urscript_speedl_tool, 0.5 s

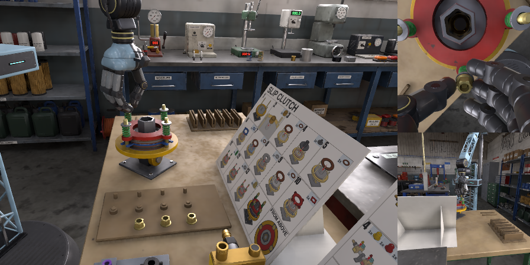R -208 278 817, -1 100 1, -68 0 -73, 20, tips 0 -22 176, 30 12 177, 0 21 179, -30 11 176. Base. Camera 1308, 2 41 91, 100 -4 0

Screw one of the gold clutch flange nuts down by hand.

speedl(in_tool([0.001, 0.002, 0.000, 0.00, 0.00, -1.92]), a=5)
rq_move(204)
set_thumb([0.000, -0.008, 0.000])
set_index([0.000, 0.019, 0.001])
set_middle([0.000, 0.005, -0.002])
set_ring([0.000, 0.020, 0.002])
set_base([0.000, 0.000, 0.000])
